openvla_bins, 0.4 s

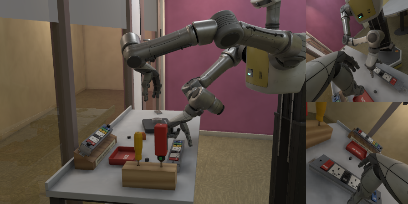R 101 182 1329, 2 98 21, -98 -2 18, 72, tips 9 -10 133, 17 111 135, 7 47 82, -11 43 71. L -7 -24 1232, 2 98 21, -50 19 -84, 53, tips 13 -16 134, 25 -86 135, 7 -85 136, -11 -44 71. Base. Camera 1325, -2 -98 -21

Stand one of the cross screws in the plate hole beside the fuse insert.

125 125 131 133 128 127 175 128 131 129 128 127 128 128 128 128 128 128 128 127 128 128 128 124 127 132 128 128 128 128 128 128 128 128 128 128 128 128 128 128 128
